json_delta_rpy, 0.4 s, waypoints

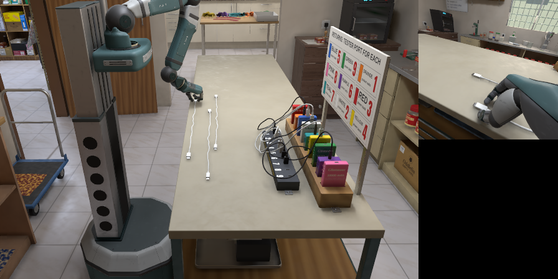R 335 237 16, -1 52 -86, 100 1 0, 7, tips 15 31 124, 16 63 125, 6 44 74. Base. Camera 437 -1443 639, -2 89 -45, 100 1 -1

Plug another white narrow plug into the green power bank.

{"arm": {"position": {"x": 0.0, "y": 2.0, "z": -2.0}, "rotation": {"roll": -0.1, "pitch": -0.1, "yaw": -0.1}, "grip": 0.04, "thumb": {"thumb_x": 0.2, "thumb_y": 2.7, "thumb_z": 0.5}, "index": {"index_x": -0.2, "index_y": -1.3, "index_z": 1.1}, "middle": {"middle_x": -0.5, "middle_y": 0.1, "middle_z": 0.4}}, "base": {"forward": 0.1, "left": 0.0, "turn_left": -0.1}}
